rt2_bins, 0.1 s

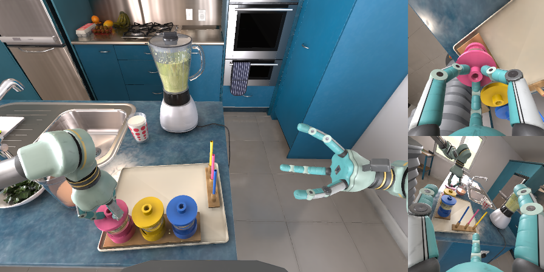R 393 -211 292, 21 98 0, 98 -21 0, 142, tips 0 -82 146, 71 41 147, -71 41 146. L 352 252 140, 0 0 -100, 100 -1 0, 24, tips 0 19 145, 18 -10 145, -18 -10 145. Base. Head 0 43. Camera 108 -1 643, 73 0 -68, 0 -100 0

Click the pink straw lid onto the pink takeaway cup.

0 128 128 128 128 128 128 0 128 128 128 128 128 128 128 128 128 128 128 128 128 128 128 207 128 128 128 128 128 128 128 128 128 128 128 128 128 128
